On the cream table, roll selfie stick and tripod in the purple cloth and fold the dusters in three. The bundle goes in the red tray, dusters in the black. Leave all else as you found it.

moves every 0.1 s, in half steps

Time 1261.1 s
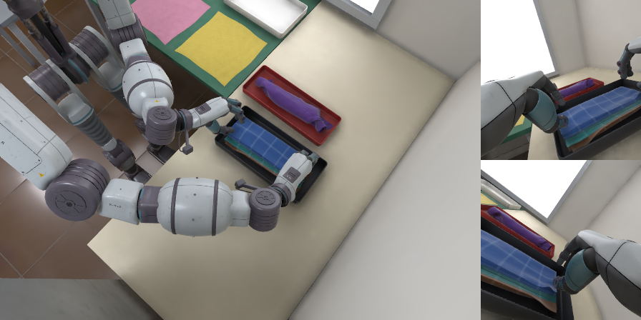C570 R542740332534590528558456568031t521533653i530583655m506584654e400691302 L491741369552585505436543436027t521466653i530418655m506418655e399732451

R492478490 L492480490t500502500i500499500m500498500
R492480490 L492480490i500499500e504500488
R492478490e491490480 L492480490e504500488
R492480490i500501500m500501500 L493480492i500499500e505500490
R492480490 L490480491i500499500e512500492
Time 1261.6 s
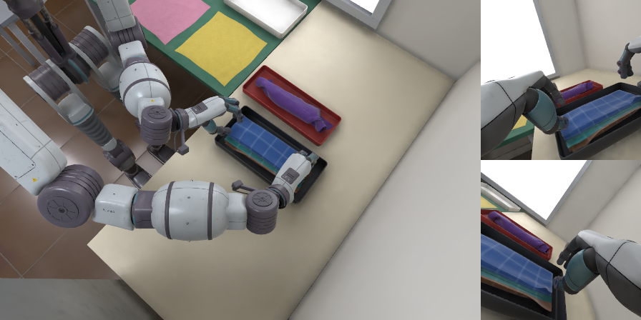C570 R540735329534590528558456568031t521533653i530584655m506584654e397689298 L489735367552585506436543436031t521467653i530417655m505416655e399732448

R493482492 L492480490e521502495
R495482493 L495482493e519502493
R496488495 L496488495e508500493
Le502500495
hold
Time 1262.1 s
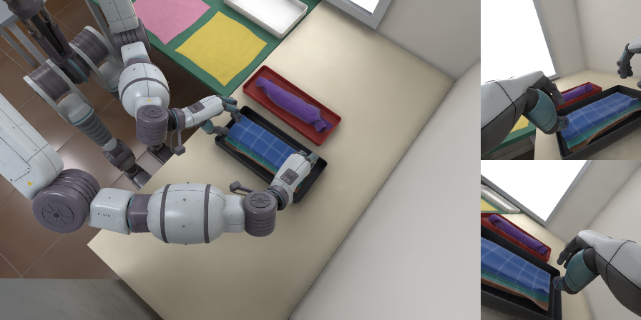C570 R539731328534589528558456568032t521533653i530584655m506584654e396688295 L488731365552585505437543436031t521467653i530416655m505416655e402732447

hold
R500500500
hold
hold
hold
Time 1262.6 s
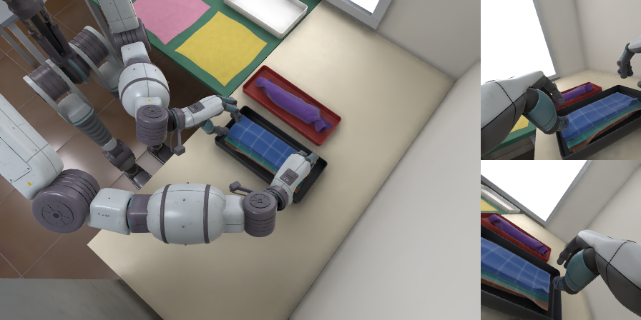C570 R539731328534590529558456568032t521533653i530584655m506584654e396689295 L488732365552585506436543436031t521467653i530416655m505416655e402732447

R498502501
hold
R499502498
hold
hold
hold
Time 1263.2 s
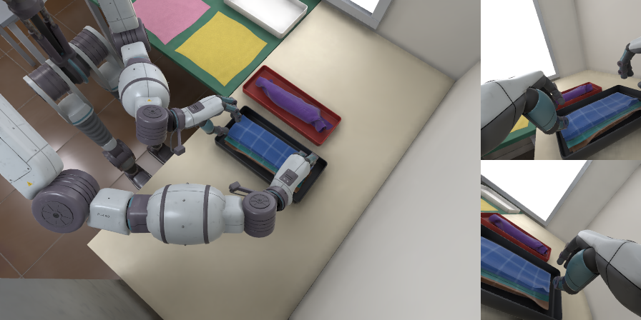C570 R539731328534590529558456568032t521533653i530584655m506584654e396689295 L488732365552585506436543436031t521467653i530416655m505416655e402732447

R501494502501504497500t500498500i500501500m500501500 L504494505t501502500i500499500m500498500
R503488503502508495500 L508488510502502499500
R505480502502514493500t500496500i500503500m500503500 L514478516501506497500t500504500i500497500m500496500
R508474504502518489500t501498500i500501500m500501500 L518474521503508497500t500502500i500499500m500499500
R508470504502520487500t501496500i500504500m500504500 L521470524503510497500t500504500i500496500m500496500
